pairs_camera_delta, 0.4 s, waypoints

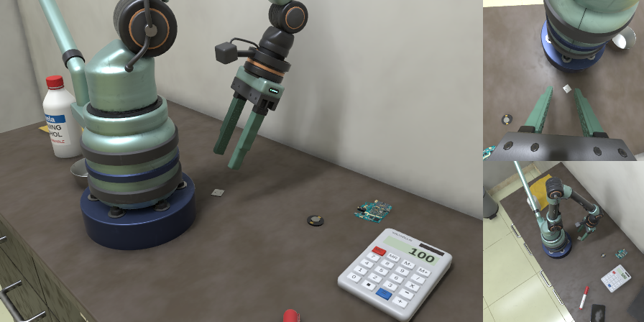R -22 -11 703, -39 88 29, -49 -46 74, 43. Camera 1262, -2 -88 -47

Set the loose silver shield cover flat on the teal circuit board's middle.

position x=-11 y=+31 z=+27 rotation rx=-2.7 ry=+0.7 rz=-0.4 grip=-3
